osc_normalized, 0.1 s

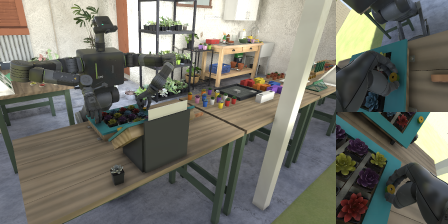R 429 -206 73, 0 0 -100, 100 -7 0, 16, tips 16 30 124, 24 60 125, 5 62 125, -10 40 62, -21 40 56. L 429 105 75, 0 0 -100, 88 48 0, 16, tips 14 -30 124, 24 -61 126, 5 -61 125, -10 -40 62, -21 -39 55. Base. Camera 1520 -559 627, -72 56 -41, 61 80 3

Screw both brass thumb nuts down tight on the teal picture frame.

[0.000, 0.000, 0.000, 0.001, 0.000, -0.162, 0.99, 0.000, 0.000, 0.000, 0.000, 0.000, 0.000, 0.000, 0.000, 0.000, 0.000, 0.000, -0.010, -0.005, 0.003, -0.009, 0.006, 0.001, 0.000, 0.007, 0.001, -0.156, 0.98, 0.000, 0.000, 0.000, 0.000, 0.000, 0.000, 0.000, 0.000, 0.000, 0.001, 0.000, -0.010, 0.000, 0.000, 0.000, 0.000, 0.000, 0.000]
